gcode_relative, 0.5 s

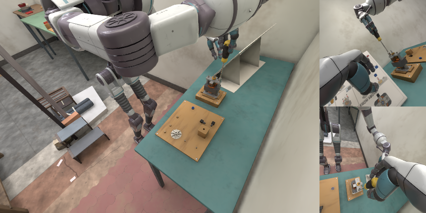R 604 184 1151, 11 -10 -99, -71 68 -14, 40, tips 21 28 153, 34 88 155, 9 88 154. L 499 393 959, 53 -31 -79, -67 41 -61, 41, tips 21 -28 153, 30 -89 155, 6 -89 154. Base. Camera 802 -479 1524, -48 45 -76, 78 62 -12

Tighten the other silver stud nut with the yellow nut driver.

T1 G91 G1 X-0.8 Y0.8 Z0.2 A0.6 B0.4 C8.1 S27.0
T1 M100 (thumb) 0.6 4.4 0.1
T1 M100 (index) -1.0 -7.8 0.7
T1 M100 (middle) 1.0 -6.0 0.1
T2 G91 G1 X0.0 Y0.0 Z0.0 A0.0 B0.0 C0.0 S40.9
